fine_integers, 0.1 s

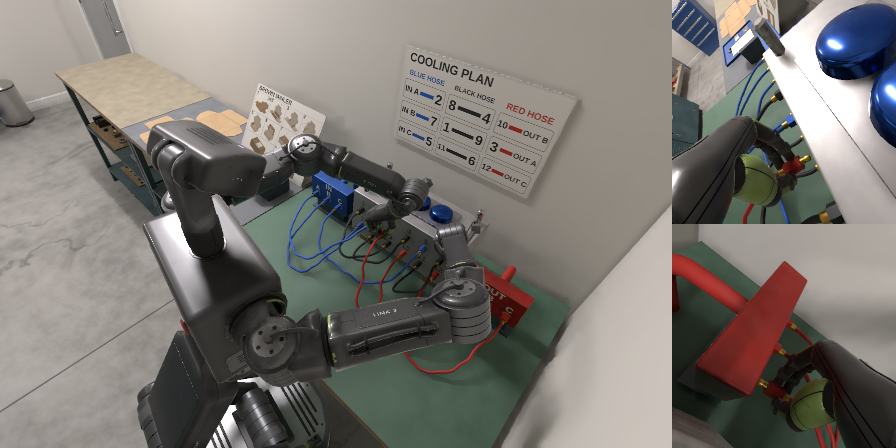R 568 -257 91, -1 14 -99, 15 -98 -14, 9, tips 15 35 124, 23 61 126, 6 58 125, -10 43 56, -22 42 51. L 516 21 147, 3 -14 -99, 23 -96 14, 10, tips 15 -36 124, 24 -62 126, 6 -60 124, -10 -42 56, -22 -42 51. Base. Camera -49 -499 922, 43 57 -70, 81 -58 2
56757,-25728,9113,-29941,-2223,33,944,1491,3492,12400,2327,6070,12552,646,5802,12461,-1050,4287,5564,-2209,4172,5069,51588,2073,14695,29829,3449,163,972,1473,-3626,12379,2384,-6228,12564,595,-5967,12437,-970,-4198,5599,-2180,-4165,5065,0,0,0

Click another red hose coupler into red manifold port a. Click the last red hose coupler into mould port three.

58151,-25470,9066,-29944,-2236,-20,0,1867,6315,11186,2128,4536,12010,544,4527,11848,-1072,4310,5547,-2164,4172,5056,53002,2303,14584,29832,3438,219,0,1870,-6409,11088,2125,-4675,11967,517,-4828,11885,-983,-4182,5655,-2147,-4166,5055,-4,1,3
